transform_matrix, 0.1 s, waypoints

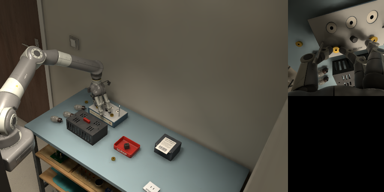R 719 -115 77, -3 -6 -100, -52 -85 7, 18, tips 0 -22 175, 30 96 176, 0 20 178, -30 96 176. Base. Camera -629 -861 1272, 77 25 -58, 37 -93 9
matrix: 0.856 -0.515 -0.034 0.719 -0.517 -0.854 -0.064 -0.115 0.004 0.072 -0.997 0.077; gripper: 0.018; thumb: 0.000 -0.022 0.175; index: 0.030 0.096 0.176; middle: 0.000 0.020 0.178; ring: -0.030 0.096 0.176
base: 0.000 0.000 0.000

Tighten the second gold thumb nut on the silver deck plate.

matrix: 0.998 -0.061 -0.006 0.719 -0.062 -0.996 -0.070 -0.114 -0.001 0.071 -0.997 0.078; gripper: 0.024; thumb: 0.000 -0.026 0.175; index: 0.030 0.095 0.176; middle: 0.000 0.023 0.177; ring: -0.030 0.095 0.176
base: 0.000 0.000 -0.001
